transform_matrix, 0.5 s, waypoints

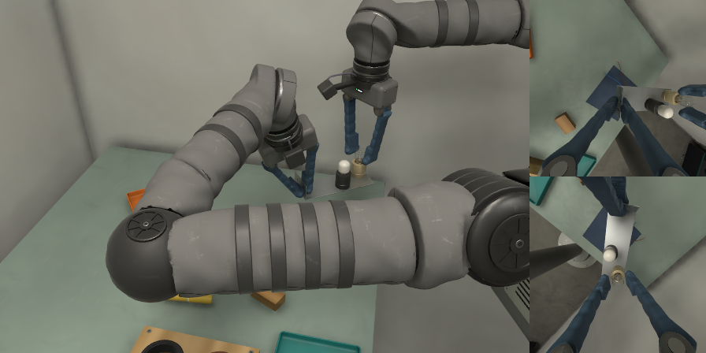R 449 231 202, 0 -1 -100, 89 46 0, 31. L 407 360 162, 24 -29 -93, 10 -94 32, 1. Camera -326 551 733, 80 -13 -59, -17 -99 -1
right matrix: -0.464 0.886 0.002 0.449 0.886 0.464 -0.007 0.231 -0.007 -0.002 -1.000 0.202; gripper: 0.031
left matrix: 0.967 0.101 0.236 0.407 0.168 -0.943 -0.286 0.360 0.194 0.316 -0.929 0.162; gripper: 0.001

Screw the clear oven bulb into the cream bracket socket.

right matrix: -0.983 -0.182 0.002 0.449 -0.182 0.983 -0.008 0.231 -0.001 -0.008 -1.000 0.202
left matrix: 0.966 0.100 0.238 0.407 0.169 -0.942 -0.291 0.360 0.195 0.321 -0.927 0.162; gripper: 0.000
